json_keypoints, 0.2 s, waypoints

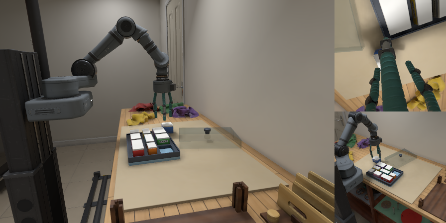R 522 143 114, 0 -2 -100, -90 -44 1, 80. Base. Camera 356 -935 396, 17 96 -23, 98 -18 -3
{"arm": {"points": [522.2, 145.1, 234.3, 567.1, 165.5, 114.0, 477.5, 121.0, 114.6]}, "base": [0.0, 0.0, 0.000]}

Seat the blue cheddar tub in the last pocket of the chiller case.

{"arm": {"points": [545.2, 177.5, 213.0, 589.7, 202.4, 93.4, 503.2, 152.1, 92.6]}, "base": [0.0, -0.7, 0.000]}
